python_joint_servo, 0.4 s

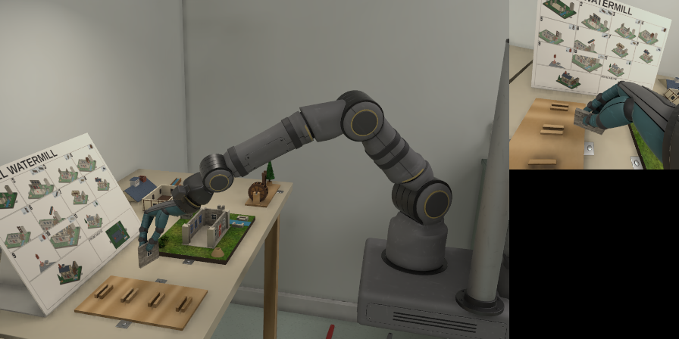R joints -35 35 -14 84 -12 17 70, 619 250 97, 19 46 -86, 92 -39 0, 2, tips 12 32 106, 20 46 106, 5 48 106. Torso joints 505. Base. Camera 155 1111 566, 25 -92 -30, -97 -26 1
arm.servo_j([-0.606, 0.611, -0.242, 1.475, -0.210, 0.294, 1.226])
arm.gripper.move(0.002)
arm.move_thumb(0.012, 0.032, 0.106)
arm.move_index(0.020, 0.046, 0.106)
arm.move_middle(0.005, 0.048, 0.106)
torso.move(0.505)
base.move(0.000, 0.000, 0.000)

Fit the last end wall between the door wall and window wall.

arm.servo_j([-0.875, 0.590, -0.571, 1.533, -0.344, 0.464, 1.662])
arm.gripper.move(0.000)
arm.move_thumb(0.013, 0.039, 0.104)
arm.move_index(0.020, 0.043, 0.106)
arm.move_middle(0.005, 0.046, 0.106)
